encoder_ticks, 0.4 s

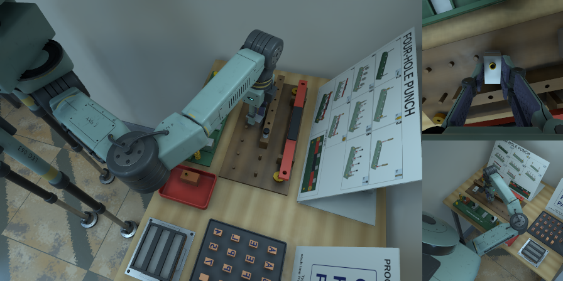R joints 38 97 -84 99 -82 95 -96, 731 109 49, 0 0 -100, 39 92 0, 26. Torso joints 593. Base. Camera 729 -376 687, -15 50 -85, 98 18 -7
2478,3153,1092,3172,1114,3125,961,26,593,0,0,2048

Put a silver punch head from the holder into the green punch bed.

2476,3169,1110,3164,1132,3140,959,9,593,0,0,2048
